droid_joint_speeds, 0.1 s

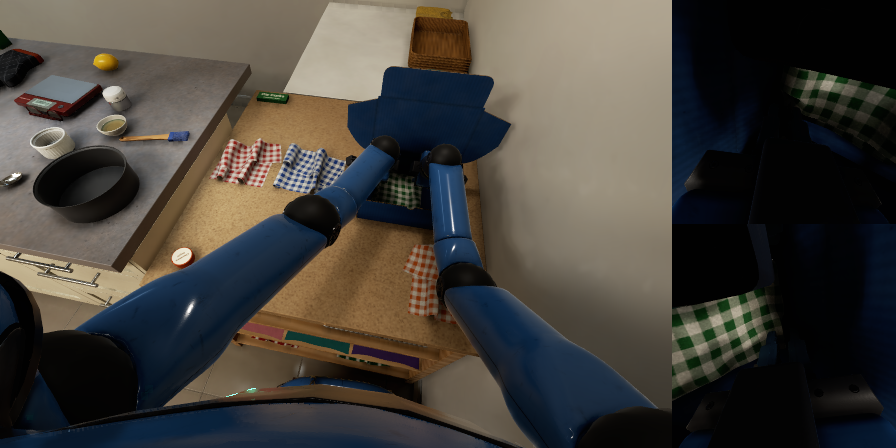R joints -3 37 62 2 -66 -82, 769 -170 42, 54 7 -84, 84 -10 53, 16. L joints -24 57 25 -12 -51 -68, 777 -56 43, 53 -6 -84, -84 11 -54, 16. Torso joints 617. Base. Head 7 56. Camera 101 8 731, 55 7 -83, 12 -99 0

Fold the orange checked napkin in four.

[0.01, 0.13, 0.11, 0.01, -0.40, 0.02, 0.83, 0.01, -0.03, 0.40, 0.09, -0.48, -0.13, 0.83, 0.000, 0.000, 0.000, 0.00, 0.00, 0.00]
